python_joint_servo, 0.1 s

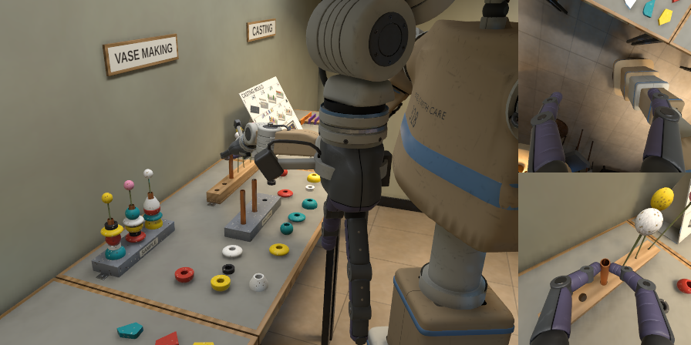R joints 29 12 29 62 36 -35 83, 471 -690 117, 38 -73 -57, -89 -46 0, 9, tips 0 -13 146, 0 13 146. L joints -16 146 18 119 -51 41 -118, 324 367 371, 0 0 -100, 0 -100 0, 126, tips 0 75 146, 0 -74 147. Torso joints 613. Base. Camera 418 744 640, -3 -93 -38, -100 3 -1
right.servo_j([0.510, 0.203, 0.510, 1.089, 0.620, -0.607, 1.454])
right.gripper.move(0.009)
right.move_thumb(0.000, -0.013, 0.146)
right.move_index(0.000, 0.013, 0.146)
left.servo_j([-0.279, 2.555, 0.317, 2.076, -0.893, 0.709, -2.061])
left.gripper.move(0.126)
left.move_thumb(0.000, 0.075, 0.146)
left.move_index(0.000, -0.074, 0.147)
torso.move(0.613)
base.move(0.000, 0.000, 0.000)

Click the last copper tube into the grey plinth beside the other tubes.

right.servo_j([0.510, 0.203, 0.509, 1.098, 0.623, -0.614, 1.449])
right.gripper.move(0.000)
right.move_thumb(0.000, 0.012, 0.131)
right.move_index(0.000, -0.022, 0.124)
